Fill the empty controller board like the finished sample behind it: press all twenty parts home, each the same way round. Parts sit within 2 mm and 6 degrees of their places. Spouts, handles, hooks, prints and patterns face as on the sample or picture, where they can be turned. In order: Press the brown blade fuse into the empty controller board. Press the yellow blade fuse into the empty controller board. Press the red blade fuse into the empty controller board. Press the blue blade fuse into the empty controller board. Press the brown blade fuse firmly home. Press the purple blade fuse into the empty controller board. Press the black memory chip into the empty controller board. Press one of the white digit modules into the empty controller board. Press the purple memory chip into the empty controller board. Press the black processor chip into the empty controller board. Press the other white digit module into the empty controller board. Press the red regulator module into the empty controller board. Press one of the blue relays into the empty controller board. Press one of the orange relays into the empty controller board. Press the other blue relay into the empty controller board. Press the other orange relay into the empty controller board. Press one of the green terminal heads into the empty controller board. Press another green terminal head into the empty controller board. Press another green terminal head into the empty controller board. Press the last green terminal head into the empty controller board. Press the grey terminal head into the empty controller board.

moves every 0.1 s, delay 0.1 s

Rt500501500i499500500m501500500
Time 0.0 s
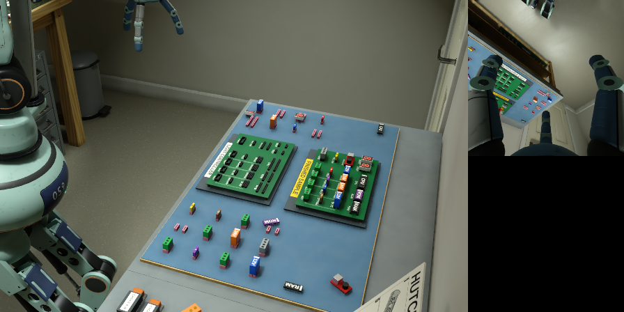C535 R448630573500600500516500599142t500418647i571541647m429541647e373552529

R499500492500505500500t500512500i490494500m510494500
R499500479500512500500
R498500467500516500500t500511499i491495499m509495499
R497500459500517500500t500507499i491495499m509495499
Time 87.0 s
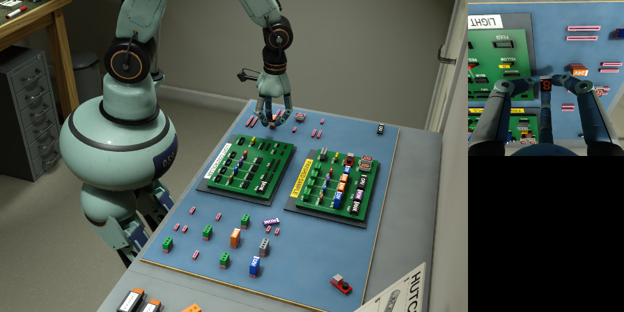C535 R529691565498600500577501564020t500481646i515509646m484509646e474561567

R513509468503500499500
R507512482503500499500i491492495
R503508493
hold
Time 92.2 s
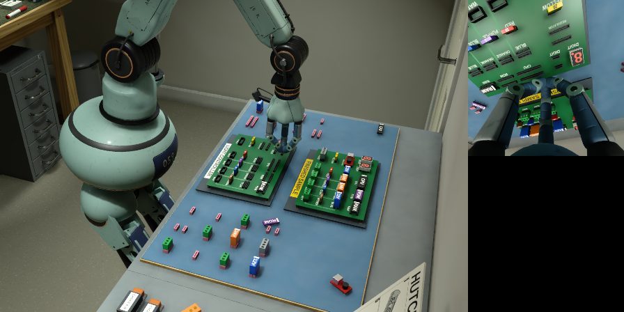C535 R534690531500600501596500529000t500493647i506503647m494503647e478564556

R498500451499526500500t500505498i494497497m506497497
R498501450500526500500
R498501451500527501500
R498500451499527500500
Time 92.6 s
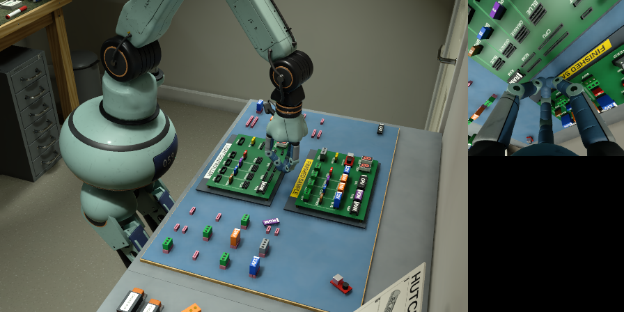C535 R533690509500600501599500490000t500493647i506504648m494504648e480568547

R498500451499526500500
R498502452499527500500
R499509455499527500500m506496496
R499515461499525500500
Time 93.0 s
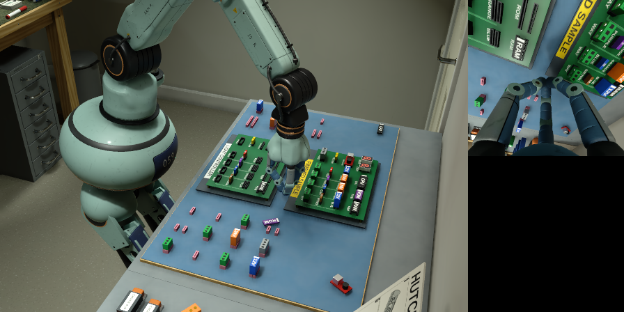C535 R532691488500600500587500451000t500493647i506504648m494504648e482573537

R499519475499519500500i495497496
R500518491499512500500m505497497
R500511499499506500500i495497497
Rt500504497
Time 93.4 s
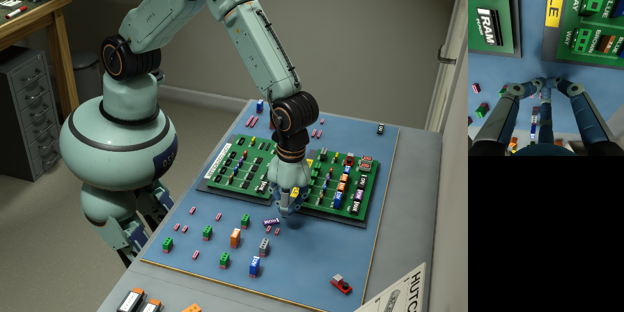C535 R531698479500600500572500431000t500493647i507504647m494504647e485580529

R499501500500500500500
hold
Rt500504498
R500502501
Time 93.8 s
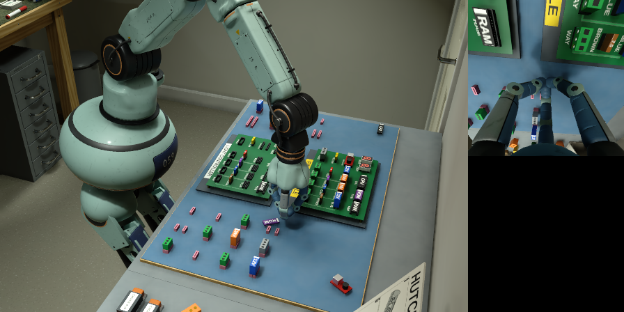C535 R531699479500600500572500431000t500493647i506504647m494504647e485581529

R500505500
R500507500
R501508500
R501506500
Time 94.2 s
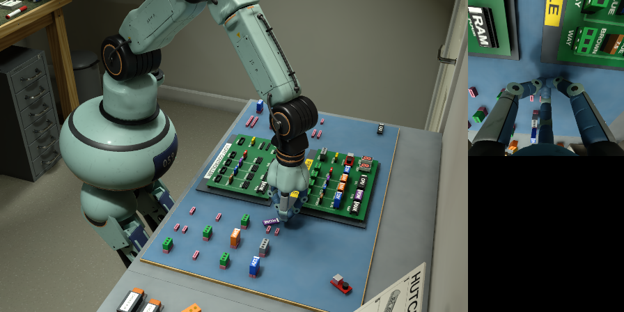C535 R531701479500600500572500431000t500492647i506504647m494504647e486581528

R499504500
R495502499
R492501498
R490500497
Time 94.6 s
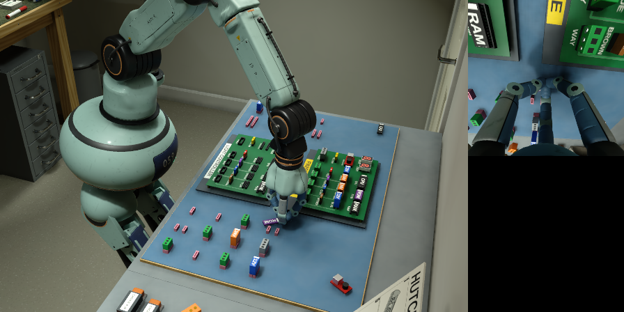C535 R530703479500600500572500431000t500492647i506504647m494504647e486582528

R490500497t500506497i493496496m507496496
R490500497t500507497i491495495m508495495
R491500497
R491500497t500507497m509495495
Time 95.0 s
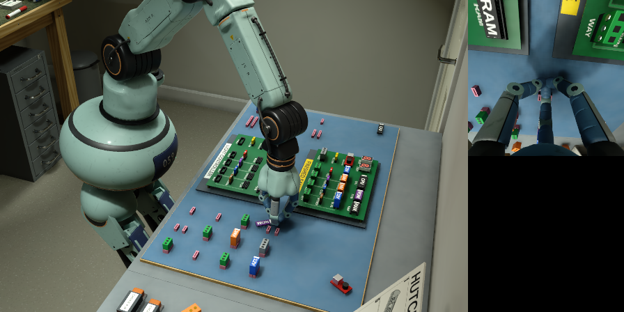C535 R526703478500600500572500431000t500493647i506504647m494504647e484581527

R492500498
R495500499
hold
Ri492495496m508495496
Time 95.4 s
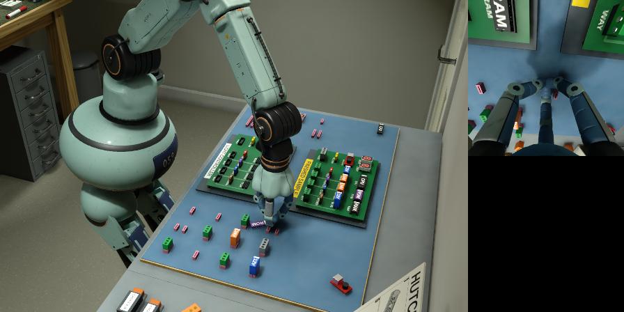C535 R523702477500600500572500431000t500493647i506504647m494504647e483580527

Ri491495495m509495495
hold
R501498500
R502495501
R502492501
R499489500t500505498i494497497m505497497
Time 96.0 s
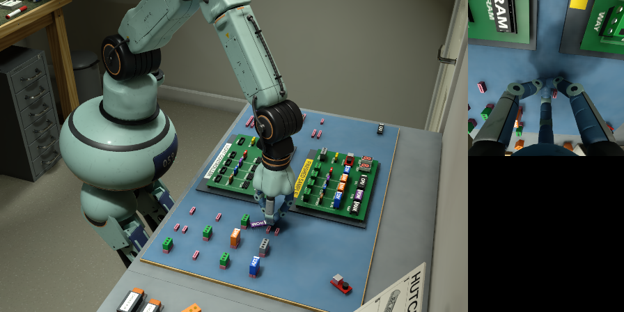C535 R523701477500600500572500431000t500493647i506504647m494504647e483580527

R491486497t500500499i499499498m501499498
R484486495t500491499i507504499m493504499
R486497496t500486499i512507499m488507499
R493509498t500487500
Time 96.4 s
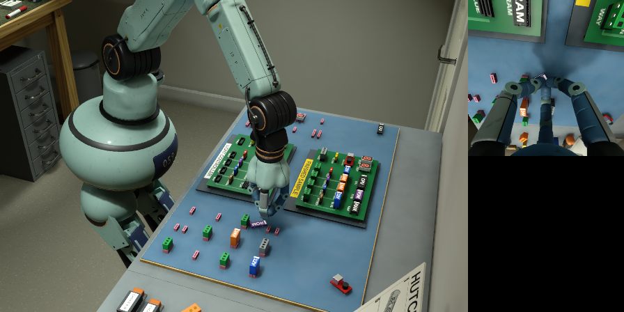C535 R519696476500600500572500431005t500488646i509505646m491505646e479576529

R498510499
hold
hold
hold
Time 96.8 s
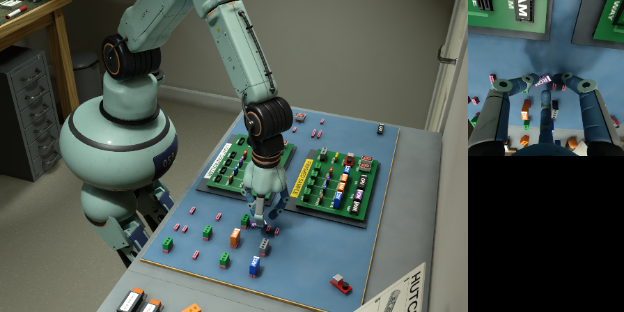C535 R518699475500600500572500431027t500478647i518511646m482511646e480577528

R500504500500501500500i501500500
R500507500500503500500
R500508500
R500507501t500505500i496498500m504498500
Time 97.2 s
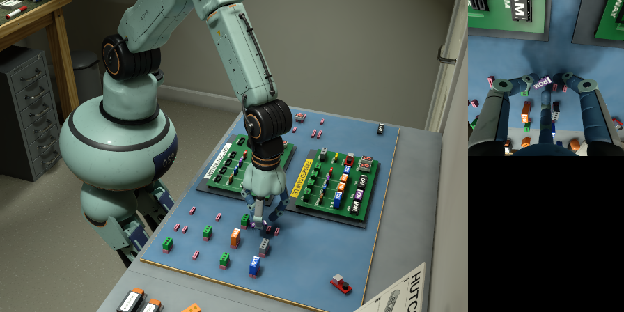C535 R518701475500600500570500429028t500478647i519511646m481511646e480578527

R500506501
R500504500t500505500m504498500
Rt500505500i496498500m504498500
Rt500505500i496498500m504498500
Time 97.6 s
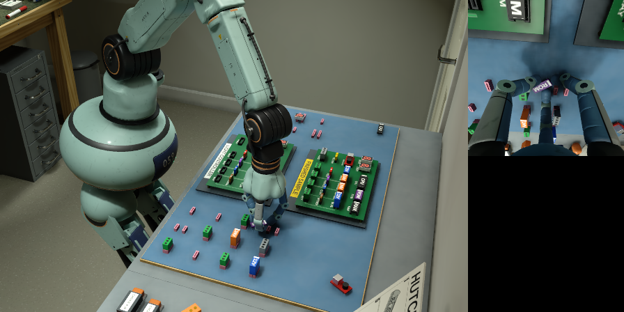C535 R518703476500600500570500429019t500483647i515509646m485509646e481579526

Rt500500499i496498500m500499500
Rt500502499i498499499m502498499
Rt500506498i495497497m506496497
Rt500509497i493496496m509495495
Rt500506497i495497497m507495496
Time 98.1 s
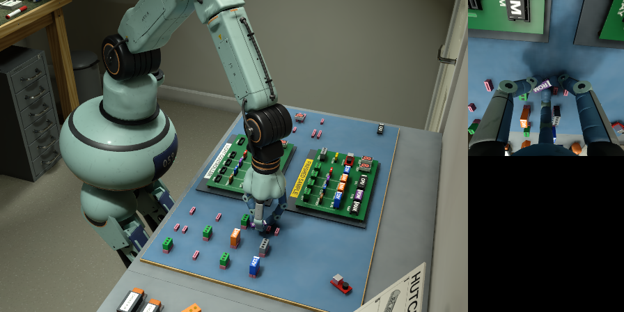C535 R518703475500600500570500429015t500485647i513508646m486509647e481579526

R500496500
R500490500500499500500
R500478503500491500500
R501469508500483500500
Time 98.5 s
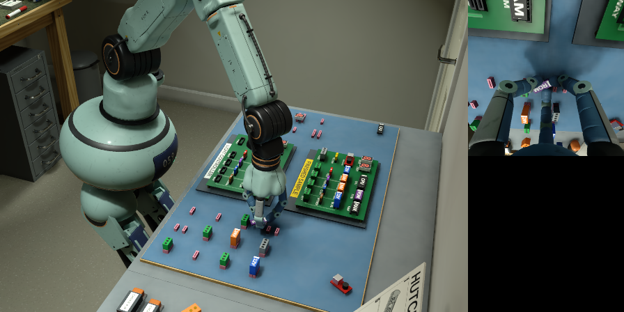C535 R518700476500600500572500430014t500485646i512507646m487508646e480578527

R503472522500478500500
R505482536501476500500
R507492543501476500500
R507497546500476500500
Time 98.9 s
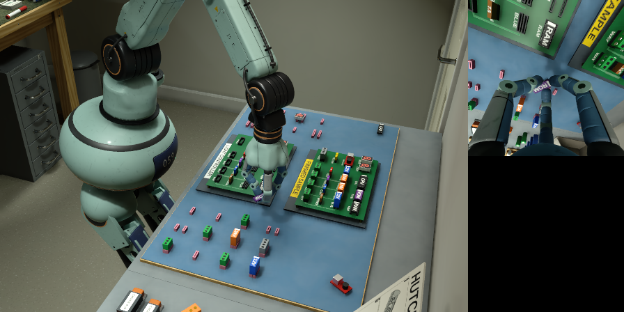C535 R520690487500600500591500458014t500485646i512507646m487508646e476571536

R507500548500476500500t500506497i494496497m507494496
R506501548501476500500
R506504545501476500500
R506507539501477500500t500507498m508494496
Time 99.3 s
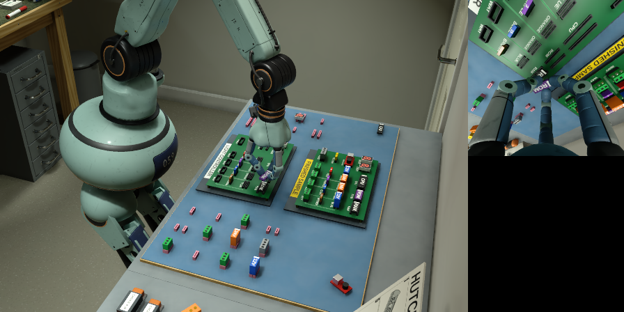C535 R523690507500600500600500493014t500485646i512507646m487508646e475566546

R504513525501482500500t500507497i493496496m509494495
R502516510500489500500i493496497
R500511502500495500500t500508496i493496496m509493495
hold
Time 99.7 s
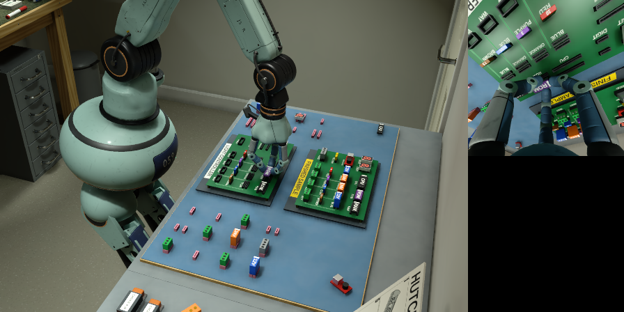C535 R524695517500600500599500516014t500485646i512507646m487508646e477566549

hold
hold
R500501500498500501500
R500503501495500502500
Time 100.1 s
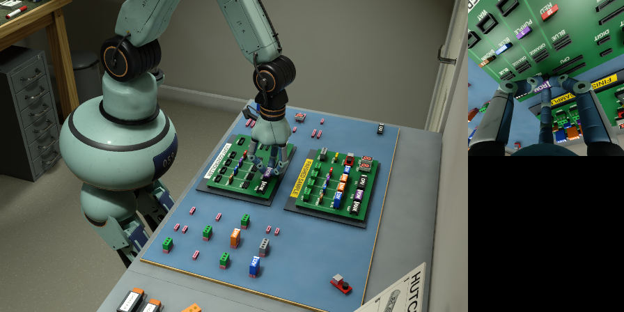C535 R524695516500600499599500516013t500486646i512507645m487508646e478566549

R500504501
R500504500
hold
R500501500t500506498i495497498m507494497
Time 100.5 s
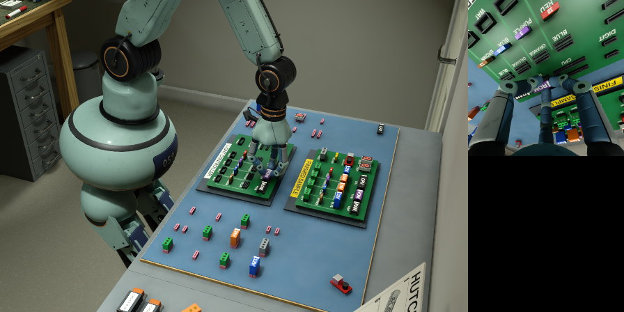C535 R524697516498600495599502516013t500485646i512507645m487508646e479566550

Rt500502499i498499499m502498499
Rt500499500i501501500m499501500
Rt500497500i503502500m497502500
Rt500497500i503502500m496502500
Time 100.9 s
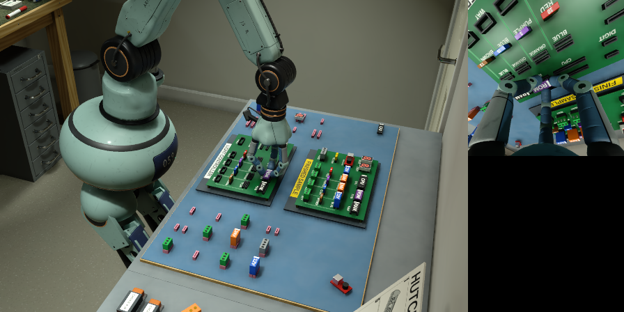C535 R524697517498600495599502516016t500484647i513508646m486509646e479566550

R500501500m497502500
Rt500498499m499501500
Ri501501500m499500500
R500499500t500499500i502501501
R500496500
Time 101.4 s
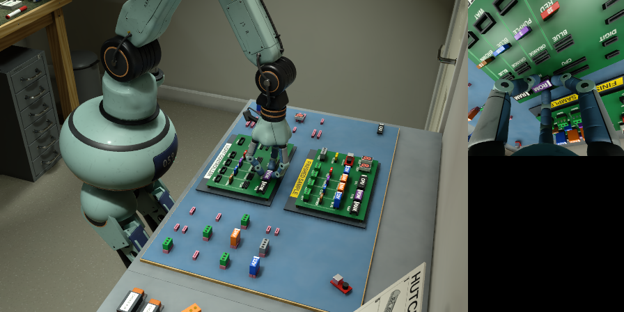C535 R524697517498600495599502516023t500480646i516509646m483510646e479566549

R500493500t500504501i497498501m503498501
R499492498501500499500t500505500
R499493496503500499500t500505500i495497500m504498500
R498496494503500499500t500506500i495497500m505497500
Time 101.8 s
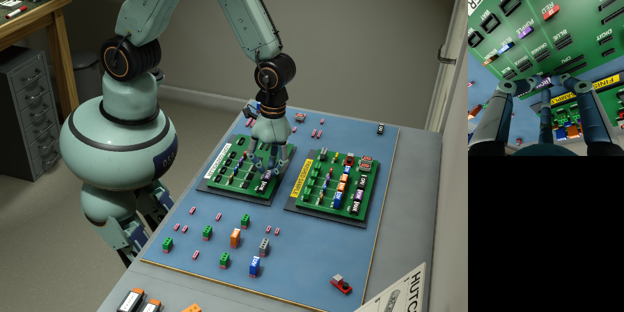C535 R524694516499600496599501516017t500484647i514508647m485509647e477565550

R498499492503500499500t500505500i495497500m505497500
Rt500505500i495497500m505497500
Rt500505500i495497500m505497500
Rt500505500i495497500m505497500
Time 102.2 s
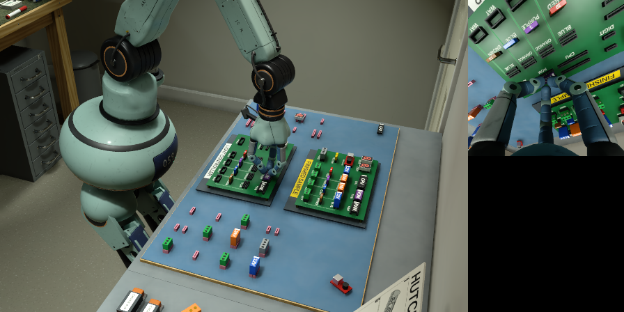C535 R523694514500600500599500516005t500490647i509505647m490506647e476565548

Rt500505500i495497500m505497500
Rt500503498i495497497m504497497
Rt500506497i493496496m507496496
Ri493495496m507496496
R500504500
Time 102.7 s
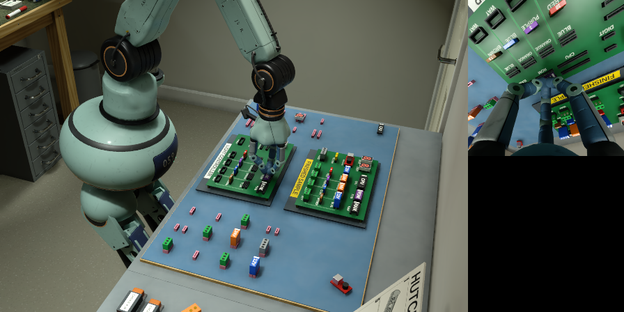C535 R523694514500600500599500516000t500493647i506504647m493504647e477565548

R499510499
R500513499i493496496
R499515500t500507497i492496496m507496496
R499517500t500508496i490495495m509495495
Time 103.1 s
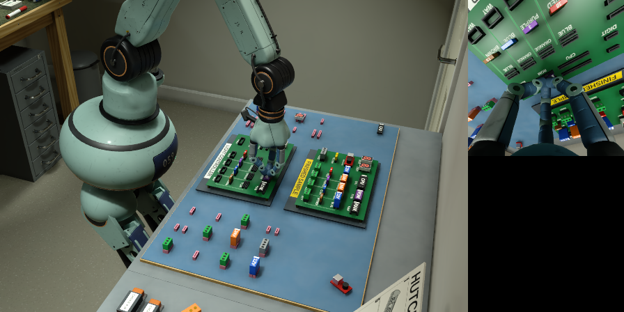C535 R523695514501600500599499516000t500493647i506503647m493503647e478566548

R500518500
R500518499
Rt500508497
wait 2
R500506499
R502494501501499501500t500507497
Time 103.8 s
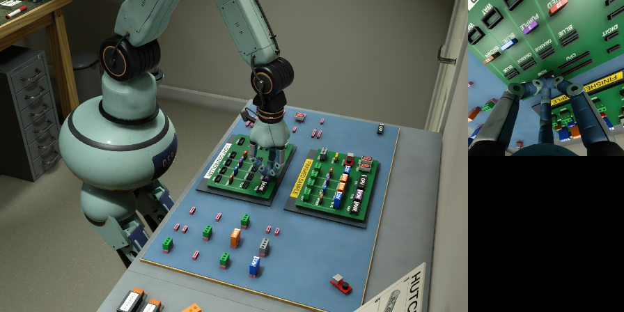C535 R523695514501600500599499516000t500493647i506504647m494504647e478566548

R513488510500490500500t500502498i496497497m504498497
R525486521500480500500t500492499i506503498m495503499
R535490528500475500500t500485499i512506499m488506499
R540494531500473500500t500486500i512507500m488507500
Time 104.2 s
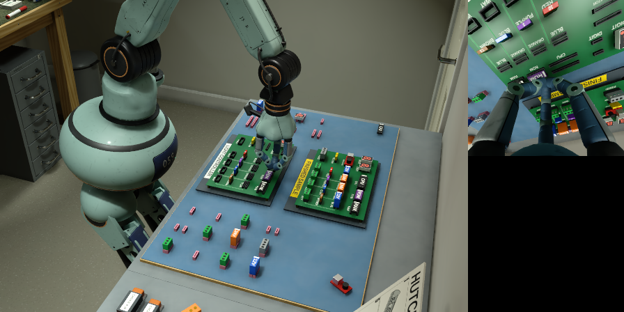C535 R528691518500600500595500530000t500492647i507504647m493504647e478566550

R541497532500473500500
R541498533500473500500
R541499533501473500500
R541500532501473499500
